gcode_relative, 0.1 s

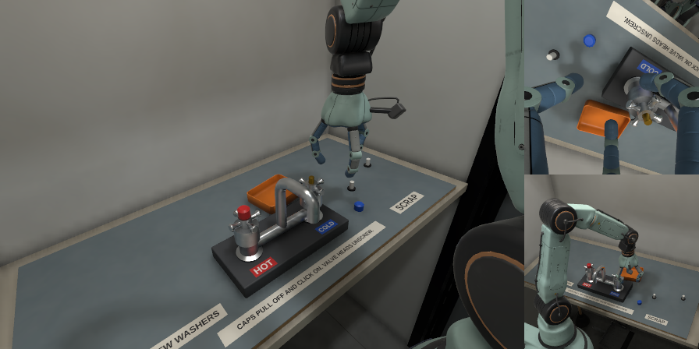R 336 -171 166, 0 -1 -100, -1 100 -1, 70, tips 0 -43 147, 37 21 147, -38 21 147. Base. Camera -1 254 456, 72 -47 -51, -58 -81 -8

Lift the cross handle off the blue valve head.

G91 G1 X4.2 Y15.6 Z4.6 A0.2 B-0.1 C-0.1 S71.1
